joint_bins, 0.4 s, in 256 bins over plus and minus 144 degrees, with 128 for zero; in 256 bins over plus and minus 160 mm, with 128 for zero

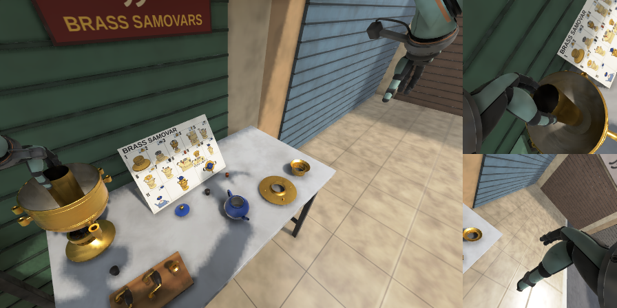R joints 123 84 -97 85 -142 120 -141, 520 -437 535, 1 -1 -100, 50 -87 1, 81, tips 13 -10 103, 18 89 104, 3 90 105. L joints 42 83 -22 109 91 -95 80, 506 409 350, 0 0 -100, -95 -30 0, 50, tips 13 -7 105, 20 -72 105, 5 -68 105. Torso joints 274. Base. Camera 131 -4 693, 77 -9 -63, -10 -99 1

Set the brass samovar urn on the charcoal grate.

128 128 128 128 128 128 128 255 128 128 128 128 128 128 128 128 128 128 128 128 128 128 128 128 112 127 128 128 128 128 128 128 128 128 128 107 158 128
